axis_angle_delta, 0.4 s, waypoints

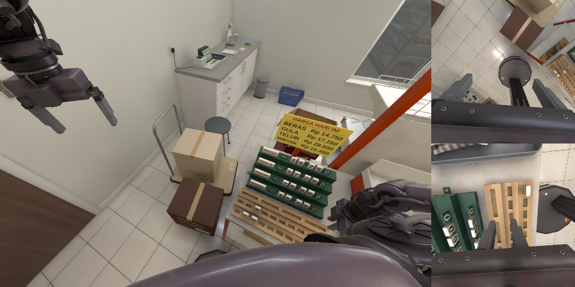R 163 -510 182, 0 0 -100, -76 65 0, 26. L 475 227 596, 0 0 -100, 0 -100 0, 110. Base. Head -14 48. Camera 131 -21 829, 65 -16 -74, -24 -97 0

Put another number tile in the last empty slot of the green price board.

done
